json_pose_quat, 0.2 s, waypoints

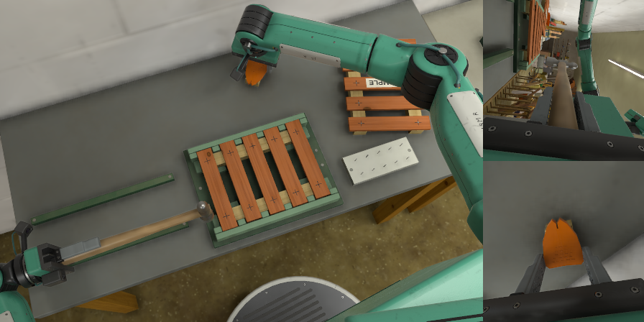R 746 -194 34, 12 -13 -98, 71 70 0, 54. L 464 315 144, -13 -99 5, 0 5 100, 32. Base. Camera 198 132 1060, 30 -16 -94, -45 -89 0
{"right": {"position": [0.746, -0.194, 0.034], "rotation": [0.082, 0.384, 0.919, -0.035], "gripper": 0.054}, "left": {"position": [0.464, 0.315, 0.144], "rotation": [0.724, 0.687, -0.047, -0.047], "gripper": 0.032}, "base": [0.000, 0.000, 0.000]}

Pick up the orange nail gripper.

{"right": {"position": [0.739, -0.193, 0.059], "rotation": [0.081, 0.384, 0.919, -0.033], "gripper": 0.045}, "left": {"position": [0.464, 0.315, 0.146], "rotation": [0.730, 0.680, -0.046, -0.047], "gripper": 0.000}}
